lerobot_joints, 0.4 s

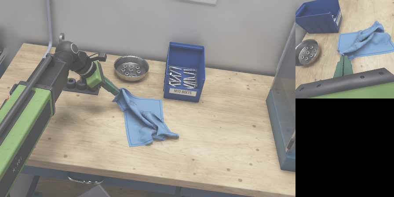R joints 50 110 -37 -71 73, 396 -642 84, -23 -62 -75, -90 42 -7, 1. Torso joints 676. Camera -464 24 987, 54 -53 -65, -63 -77 10
{"j1.pos": 50.1, "j2.pos": 110.3, "j3.pos": -37.2, "j4.pos": -70.9, "j5.pos": 72.9, "grip.pos": 1, "t1.pos": 676.4}

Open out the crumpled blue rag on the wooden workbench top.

{"j1.pos": 52.7, "j2.pos": 144.8, "j3.pos": -22.4, "j4.pos": -76.8, "j5.pos": 79.0, "grip.pos": 0, "t1.pos": 677.6}
